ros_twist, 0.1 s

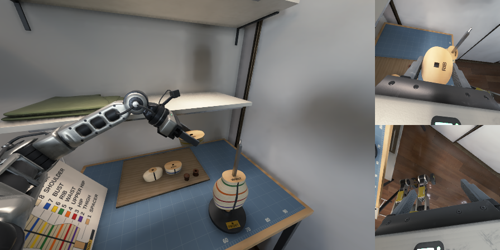R 288 -337 1061, 0 0 -100, 0 -100 0, 110. L 467 210 1090, 51 -59 -63, -75 -66 1, 66. Base. Head 28 24. Camera 122 44 1305, 81 43 -41, 47 -88 0

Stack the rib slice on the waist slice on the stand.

right_twist: {linear: {x: 0.000, y: 0.000, z: 0.000}, angular: {x: 0.00, y: 0.00, z: 0.00}}
right_gripper: {position: 0.110}
left_twist: {linear: {x: 0.049, y: -0.084, z: 0.135}, angular: {x: 0.14, y: 0.12, z: -0.10}}
left_gripper: {position: 0.056}
cmd_vel: {linear: {x: 0.000, y: 0.000}, angular: {z: 0.00}}
head: {pan: 0.00, tilt: 0.00}
